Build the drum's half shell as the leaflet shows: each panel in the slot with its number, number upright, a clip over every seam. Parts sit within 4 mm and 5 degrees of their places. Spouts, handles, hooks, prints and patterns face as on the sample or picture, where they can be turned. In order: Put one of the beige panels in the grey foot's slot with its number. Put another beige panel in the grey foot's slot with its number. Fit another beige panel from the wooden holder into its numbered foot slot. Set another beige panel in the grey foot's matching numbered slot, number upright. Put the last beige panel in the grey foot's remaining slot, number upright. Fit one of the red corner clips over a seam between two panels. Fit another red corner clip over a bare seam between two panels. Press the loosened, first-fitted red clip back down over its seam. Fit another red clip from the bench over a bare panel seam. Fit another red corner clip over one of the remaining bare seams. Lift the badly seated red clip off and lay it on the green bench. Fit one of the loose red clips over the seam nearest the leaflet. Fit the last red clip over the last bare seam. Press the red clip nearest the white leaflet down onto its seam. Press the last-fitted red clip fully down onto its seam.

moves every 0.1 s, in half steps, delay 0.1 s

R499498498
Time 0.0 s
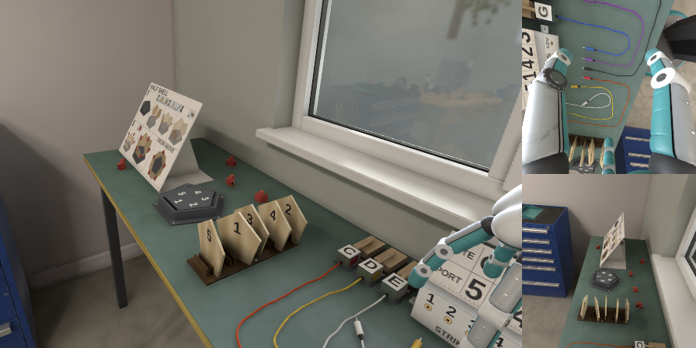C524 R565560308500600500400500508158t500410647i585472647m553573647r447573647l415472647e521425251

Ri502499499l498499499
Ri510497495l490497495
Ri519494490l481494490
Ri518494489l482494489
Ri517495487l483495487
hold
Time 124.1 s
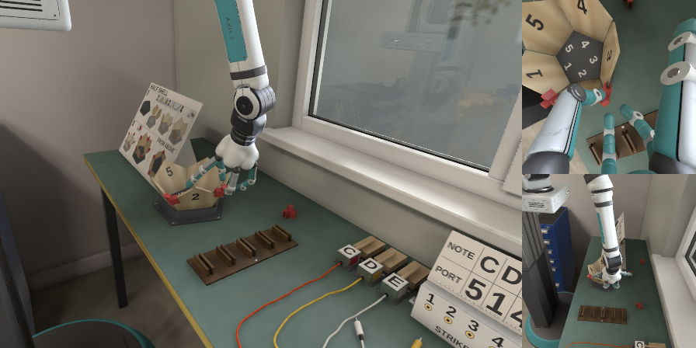C524 R483591441475592531564540434031t500478646i613463629m514520647r486520646l396466636e460438421

R502500501508478514500t500508497i498501502m497495497r504495498l498500498
R504500500506478513500t500501500i500500499m500499500r500500501l498500498
R502498501504480512500t500503499i499500500m498497499r502497499l500500499
R500498500503484510500t500495502i503499497m501501502r499501501l498499498
Ri504499496
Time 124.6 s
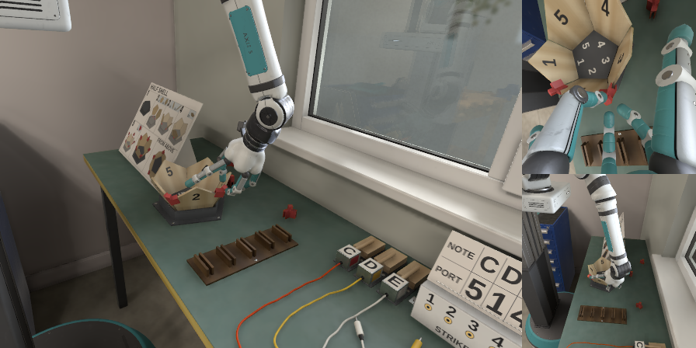C524 R483591441458586530570551450023t500482645i609464633m512517645r488517646l389464630e462446421

Ri504499496m501501501
R498498499i504499496
R498498499500500500500
Ri504499496
R497500501
R495506502
R490512503
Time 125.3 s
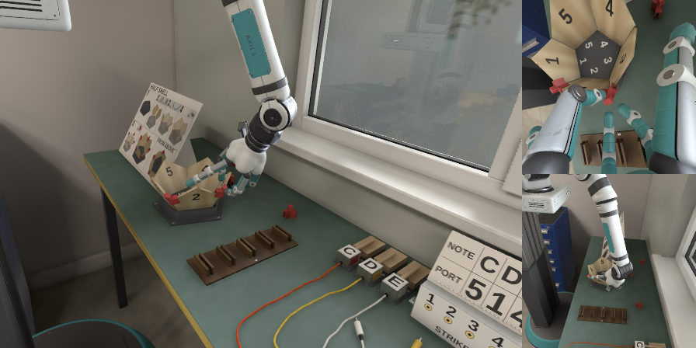C524 R483592441456585529570553452027t500478647i611464631m513518647r487518646l387463629e462448421

R490514503
R490512503
R493506502
hold
hold
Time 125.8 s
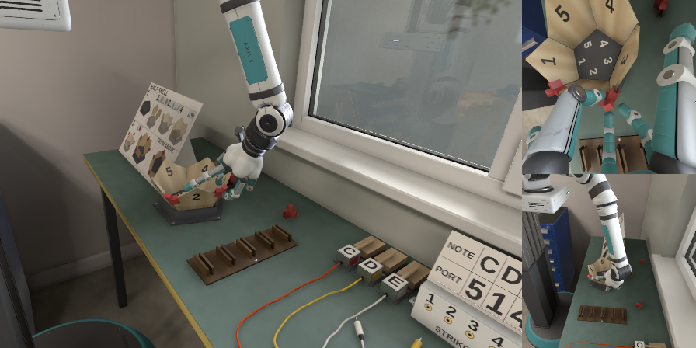C524 R481595442456585529570553452027t500478647i611464631m513518647r487518646l387463629e463450422

Rt500504500i502499498m498497500r502498500
Rt500505500m497496500r502496500
Rt500505500m497496500r503496500
Rt500505500m497496500r503496500
Rt500505500m497496500r503496500
Rt500505500m497496500r503496500
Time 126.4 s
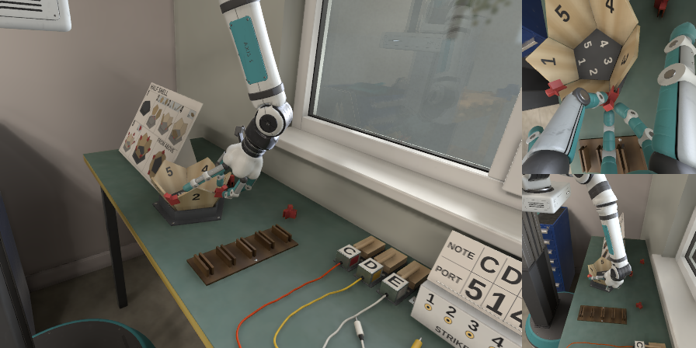C524 R481595442456585529570552452017t500484647i611464631m510513647r490514647l387463629e463450422

Rt500506500m496495500r503496500
Rt500500499m499499499
Rt500511493i500500499m493491493r506492494l503501503
Rt500522484i498501502m488483486r511484487l506502505
Rt500529478i495502504m485478481r515480481l506502505
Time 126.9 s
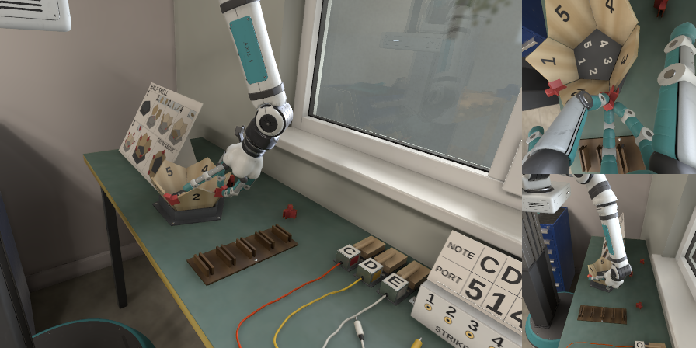C524 R481595442456585529570552452009t500487647i611464631m508511647r493510647l387463629e463450422

Ri494502505m486479483r514481483l506502505
Ri494502505r513481484l506502505
Rt500527480i494502505l506502505
Ri496501503l506502504
Rm487479483r512480484l506502504
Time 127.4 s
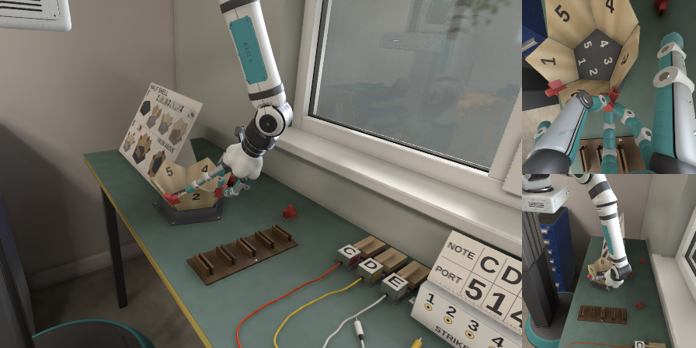C524 R481595442456585529570552452006t500489646i602467638m506510646r494510646l397466637e463450422

Rl507502504
R499498504l507502504
R497498507498500495500
R496498509l505502502
R496500509497498501500
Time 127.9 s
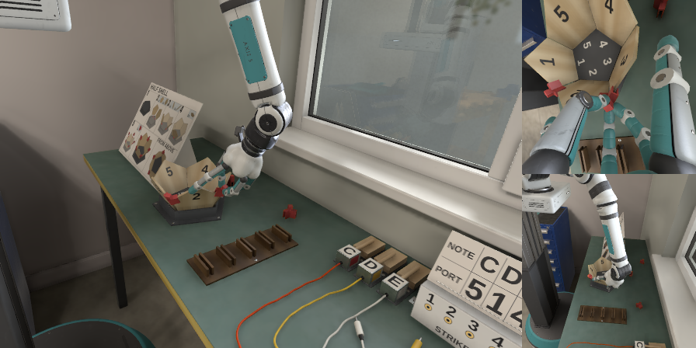C524 R481595443458586529571551452006t500489646i600467640m506510646r494509646l406469643e462450422

R498502506497498503500i499500500m488478483l503501501
R499502504
R497502503
R496502500500500500500i496502502r512480484
Ri494502503
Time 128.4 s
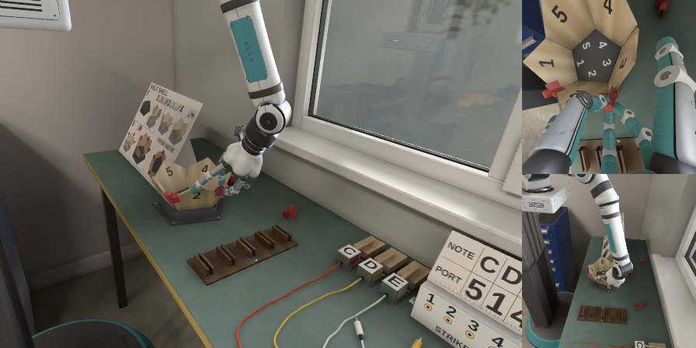C524 R481595444457586527571551451006t500489646i599468640m506510646r494509645l410471645e462450424

Ri494502503r511480484
Ri494502503
R495504502
R492510505
R489514506
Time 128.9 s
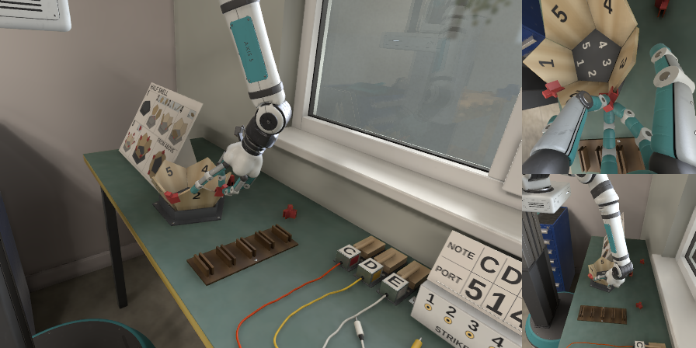C524 R481596444457586526571551451006t500489646i591470644m506510646r494509645l410471645e462450424

R485520507
R482522508m486480483r513481484
hold
hold
R484524509500498504500
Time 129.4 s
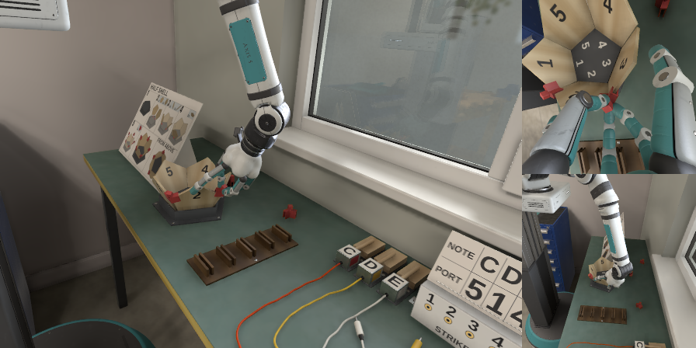C524 R481596444457586527571551451005t500488646i590471645m505509645r494509644l410471645e462451425

R483528511501498509500
R481530510501498509500
R481532512499498508500
hold
hold
